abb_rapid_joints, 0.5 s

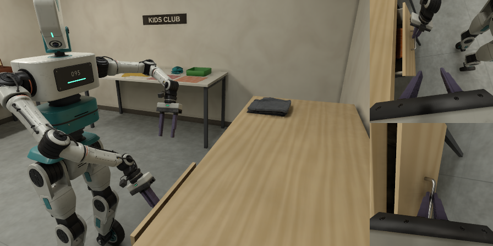R joints 56 10 -107 66 17 -51 5, 568 -42 678, 62 2 -78, -78 -3 -62, 12. L joints 70 70 -84 105 -80 62 -58, 435 260 890, 7 -42 -90, -100 -6 -5, 60. Torso joints 402. Base. Camera 1101 -795 1436, -43 82 -36, 89 45 -3
T_ROB_R: MoveAbsJ [55.7,9.6,-107.2,65.6,17.3,-51.4,5.0], vmax, fine, tool0;
T_ROB_R: g_MoveTo 11.9;
T_ROB_L: MoveAbsJ [69.7,69.7,-84.3,104.9,-80.2,62.0,-58.3], vmax, fine, tool0;
T_ROB_L: g_MoveTo 59.6;
Set_torso [402.3];
Set_base [0.0,0.0,0.0];

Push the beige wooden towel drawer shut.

T_ROB_R: MoveAbsJ [56.4,5.4,-107.5,54.8,18.7,-45.0,3.9], vmax, fine, tool0;
T_ROB_R: g_MoveTo 7.1;
T_ROB_L: MoveAbsJ [69.6,69.5,-84.3,104.6,-80.1,61.9,-58.4], vmax, fine, tool0;
